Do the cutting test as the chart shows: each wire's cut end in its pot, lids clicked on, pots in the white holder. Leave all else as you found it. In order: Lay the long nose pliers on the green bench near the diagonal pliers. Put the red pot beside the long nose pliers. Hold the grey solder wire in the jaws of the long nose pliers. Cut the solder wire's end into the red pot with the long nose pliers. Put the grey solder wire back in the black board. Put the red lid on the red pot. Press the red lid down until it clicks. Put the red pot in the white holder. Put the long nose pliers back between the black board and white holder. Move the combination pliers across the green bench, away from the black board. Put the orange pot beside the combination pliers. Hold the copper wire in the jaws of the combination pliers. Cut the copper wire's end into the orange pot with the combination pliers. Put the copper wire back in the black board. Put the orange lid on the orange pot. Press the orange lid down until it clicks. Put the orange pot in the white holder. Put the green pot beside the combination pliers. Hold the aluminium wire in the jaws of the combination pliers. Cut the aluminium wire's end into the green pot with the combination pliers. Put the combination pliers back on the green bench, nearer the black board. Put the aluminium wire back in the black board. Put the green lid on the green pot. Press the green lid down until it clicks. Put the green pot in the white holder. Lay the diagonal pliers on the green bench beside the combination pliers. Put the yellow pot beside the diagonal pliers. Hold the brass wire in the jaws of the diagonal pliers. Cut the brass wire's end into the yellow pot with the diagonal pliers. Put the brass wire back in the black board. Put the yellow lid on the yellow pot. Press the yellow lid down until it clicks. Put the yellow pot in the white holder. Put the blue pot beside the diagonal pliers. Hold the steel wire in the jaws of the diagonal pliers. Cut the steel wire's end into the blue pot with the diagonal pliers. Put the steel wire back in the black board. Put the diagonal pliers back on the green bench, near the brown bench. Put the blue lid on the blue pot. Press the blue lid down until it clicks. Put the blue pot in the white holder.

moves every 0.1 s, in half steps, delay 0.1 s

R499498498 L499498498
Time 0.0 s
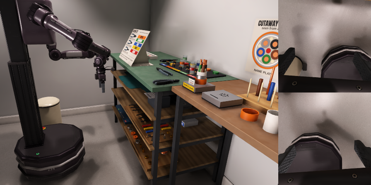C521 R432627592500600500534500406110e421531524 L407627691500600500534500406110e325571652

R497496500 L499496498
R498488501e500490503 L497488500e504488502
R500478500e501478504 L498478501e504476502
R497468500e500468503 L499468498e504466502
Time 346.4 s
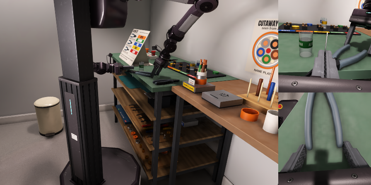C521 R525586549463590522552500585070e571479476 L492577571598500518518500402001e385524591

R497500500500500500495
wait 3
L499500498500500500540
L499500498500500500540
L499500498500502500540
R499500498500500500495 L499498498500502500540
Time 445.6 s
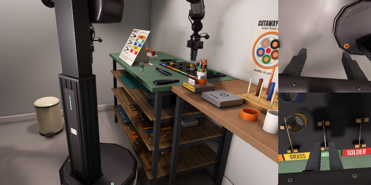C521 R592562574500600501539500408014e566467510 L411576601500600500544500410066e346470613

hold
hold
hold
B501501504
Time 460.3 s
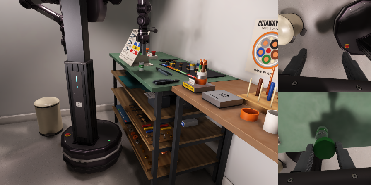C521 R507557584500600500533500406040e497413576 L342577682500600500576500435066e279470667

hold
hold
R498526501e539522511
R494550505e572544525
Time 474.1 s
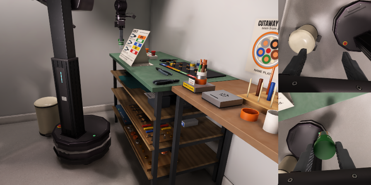C521 R470535588500600500513500401040e474390597 L330557717500600500561500421066e264450715

hold
hold
hold
hold
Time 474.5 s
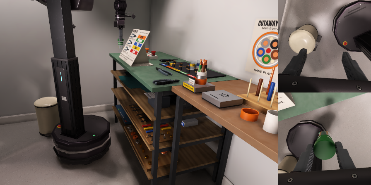C521 R469535589500600500513500401040e473390597 L329557717500600500561500421066e264450715

hold
hold
hold
hold
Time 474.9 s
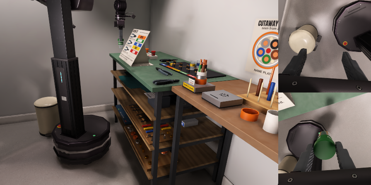C521 R469535589500600500513500401040e473390597 L329557717500600500561500421066e264450715

hold
R532502504500498500500e520504520 L496498498
R564506510e529506528 L494498500
R587510515500498500500e522510516
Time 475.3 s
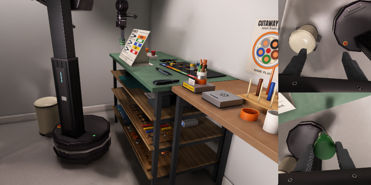C521 R474535589500600500514500401040e475391598 L329557717500600500561500421066e264450715

R599510517500496500500
R602508518500496500500 L499498498
R604508516
R602510518502496499500e519528489
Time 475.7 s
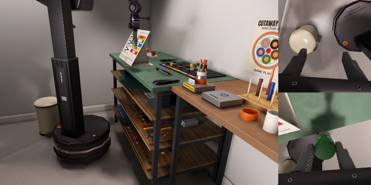C521 R496538594500600500516500401040e479393601 L329557718500600500561500421066e264450714

R602510518
R602508518499498498500
R604508519499496498500
R604508519
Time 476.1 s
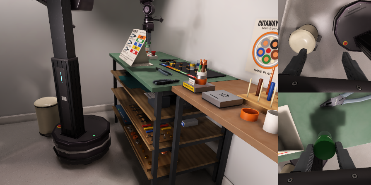C521 R519540598500600500518500402040e485400599 L329557717500600500561500421066e264450714

R599508523500496500500
R585510540
R568510563500498497500
R535506583500496497500
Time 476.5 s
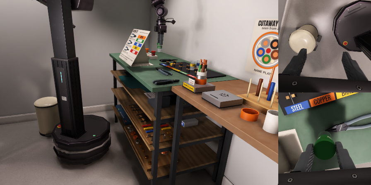C521 R540543606500600500521500402040e492410601 L329557717500600500561500421066e264450714

R504504600
R488504605500496500500
R482504605e517528517
R484504604500496500500
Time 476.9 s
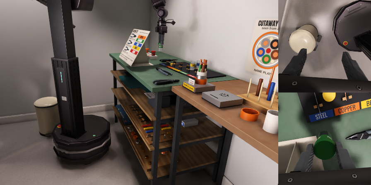C521 R542544628500600500523500403040e496417604 L329557718500600500561500421066e264450714

R485506602
R485506605502498499500
R485506605500496500500
R488504603500496500500
